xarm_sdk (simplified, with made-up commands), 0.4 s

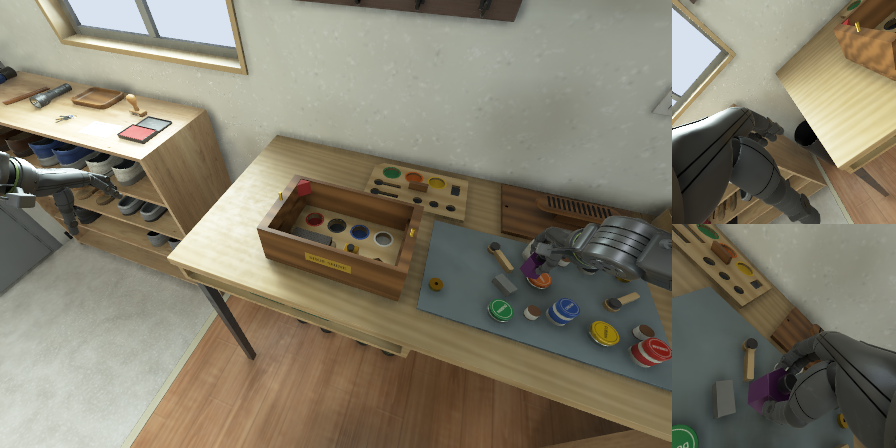R 499 -393 991, 0 0 -100, 97 -26 0, 32, tips 13 18 104, 20 62 105, 5 62 105, -9 35 48, -18 35 43. L 500 479 1091, 0 0 -100, -97 26 0, 81, tips 13 10 103, 18 -89 104, 3 -90 105, -11 -90 102, -24 -88 86. Base. Head 3 49. Camera 131 4 1502, 66 3 -75, 5 -100 0
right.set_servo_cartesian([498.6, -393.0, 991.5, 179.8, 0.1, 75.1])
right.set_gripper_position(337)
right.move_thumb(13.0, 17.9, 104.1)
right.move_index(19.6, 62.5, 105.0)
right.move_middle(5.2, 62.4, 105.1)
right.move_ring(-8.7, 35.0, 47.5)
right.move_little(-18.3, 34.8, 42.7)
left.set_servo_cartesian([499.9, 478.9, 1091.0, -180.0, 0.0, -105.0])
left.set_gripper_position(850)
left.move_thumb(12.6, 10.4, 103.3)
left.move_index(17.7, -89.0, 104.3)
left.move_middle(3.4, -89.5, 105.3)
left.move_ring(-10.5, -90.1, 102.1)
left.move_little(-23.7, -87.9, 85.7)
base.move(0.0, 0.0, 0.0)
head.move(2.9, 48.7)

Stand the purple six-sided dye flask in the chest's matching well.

right.set_servo_cartesian([511.1, -279.6, 1030.4, 179.9, 0.0, 85.0])
right.set_gripper_position(179)
right.move_thumb(14.7, 35.0, 99.5)
right.move_index(18.8, 52.9, 103.2)
right.move_middle(5.0, 53.9, 102.0)
right.move_ring(-9.0, 35.1, 47.4)
right.move_little(-18.0, 34.9, 42.5)
left.set_servo_cartesian([499.8, 479.2, 1090.9, -180.0, 0.0, -105.0])
base.move(0.1, -0.2, 0.0)
